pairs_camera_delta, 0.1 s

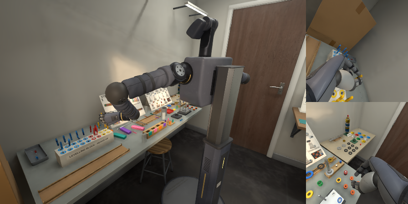R 456 -113 1531, -40 80 46, 41 -29 86, 5, tips 15 32 125, 15 61 125, 7 43 74, -10 40 66, -21 39 59. L -334 83 917, -76 -6 65, 64 -30 71, 0, tips 15 -35 124, 16 -56 126, 7 -43 72, -9 -40 63, -22 -40 57. Base. Camera 603, 1 -95 -32

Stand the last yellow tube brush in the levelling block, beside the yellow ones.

R: position x=+0 y=+0 z=+0 grip=+1 thumb thumb_x=+0 thumb_y=+0 thumb_z=+0 index index_x=+0 index_y=+0 index_z=+0 middle middle_x=+0 middle_y=+0 middle_z=+0 ring ring_x=+0 ring_y=+0 ring_z=+0 little little_x=+0 little_y=+0 little_z=+0 | L: position x=+0 y=+12 z=+4 rotation rx=+0.5 ry=+0.3 rz=+0.4 thumb thumb_x=+0 thumb_y=-2 thumb_z=+0 index index_x=+0 index_y=+3 index_z=-1 middle middle_x=+0 middle_y=+0 middle_z=+0 ring ring_x=+0 ring_y=+0 ring_z=+0 little little_x=+0 little_y=+0 little_z=+0 | base forward=+0 left=+0 turn_left=+0.0
